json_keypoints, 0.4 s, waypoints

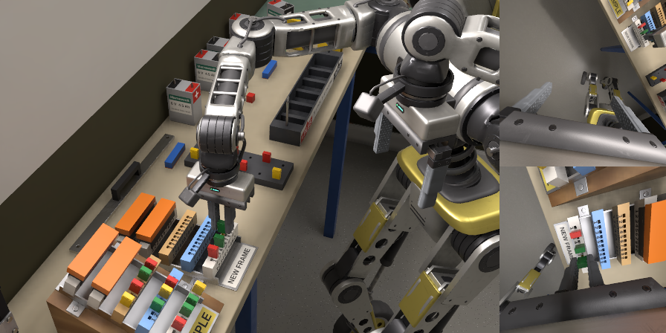R 491 30 949, 0 0 -100, 77 -64 0, 17. L 298 272 1221, 0 0 -100, 0 -100 0, 110. Base. Camera 688 782 1735, -24 -73 -64, -95 32 0
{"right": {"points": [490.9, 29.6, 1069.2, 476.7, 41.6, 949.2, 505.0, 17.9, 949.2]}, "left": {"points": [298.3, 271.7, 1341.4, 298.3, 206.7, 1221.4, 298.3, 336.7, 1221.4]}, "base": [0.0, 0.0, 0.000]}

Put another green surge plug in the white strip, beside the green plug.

{"right": {"points": [490.8, 30.7, 1062.2, 482.7, 36.3, 942.2, 498.1, 23.5, 942.3]}, "left": {"points": [298.2, 271.8, 1341.4, 298.2, 206.8, 1221.4, 298.2, 336.8, 1221.4]}}
